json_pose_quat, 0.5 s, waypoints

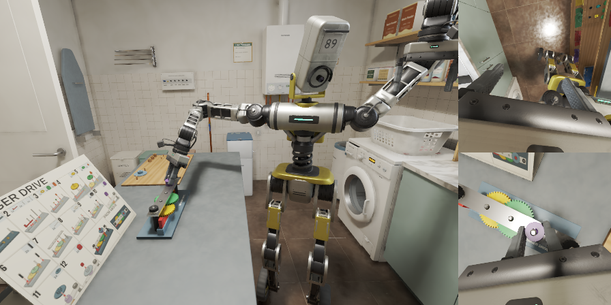R 408 -488 115, 41 -25 -88, -51 -86 0, 32. L 229 332 465, 0 0 -100, 0 -100 0, 110. Base. Camera 1071 85 507, -87 -39 -32, -40 92 -3
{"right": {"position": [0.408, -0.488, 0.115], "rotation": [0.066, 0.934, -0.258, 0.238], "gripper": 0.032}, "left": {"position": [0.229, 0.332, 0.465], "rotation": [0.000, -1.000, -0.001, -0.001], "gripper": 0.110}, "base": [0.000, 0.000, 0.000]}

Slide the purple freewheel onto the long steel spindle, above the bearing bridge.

{"right": {"position": [0.408, -0.488, 0.107], "rotation": [0.066, 0.934, -0.258, 0.240], "gripper": 0.047}}
